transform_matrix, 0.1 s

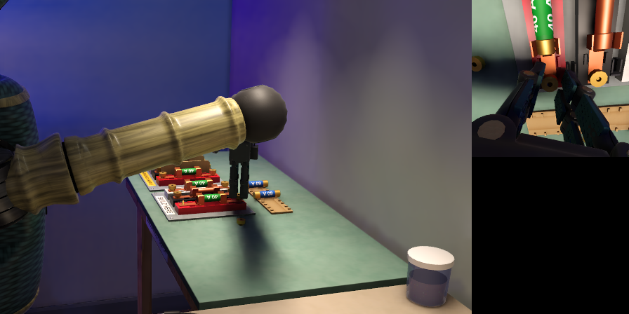R 757 166 58, 0 -1 -100, 49 87 -1, 26. Base. Camera -19 -1398 621, 42 87 -26, 90 -43 3
matrix: -0.870 0.493 0.000 0.757 0.493 0.870 -0.006 0.166 -0.003 -0.005 -1.000 0.058; gripper: 0.026
base: 0.000 0.000 0.000

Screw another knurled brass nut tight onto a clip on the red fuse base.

matrix: -0.998 0.061 0.003 0.756 0.061 0.998 -0.005 0.165 -0.004 -0.004 -1.000 0.058
